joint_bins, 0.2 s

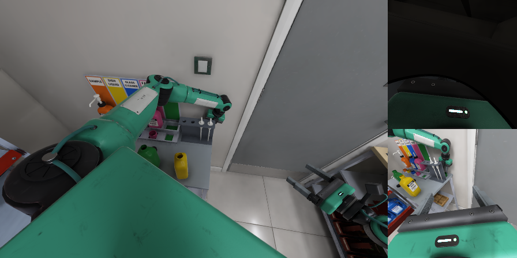R joints 34 72 -62 124 -60 11 -60, 498 -182 251, 47 83 -30, 87 -49 -1, 100. L joints 78 27 -109 63 83 -79 68, 677 285 66, -13 28 -95, 44 -85 -31, 18. Torso joints 712. Base. Camera 120 42 739, 54 35 -76, 55 -84 0

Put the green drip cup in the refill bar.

129 128 127 128 127 128 129 232 121 124 128 119 126 133 125 42 128 128 128 128
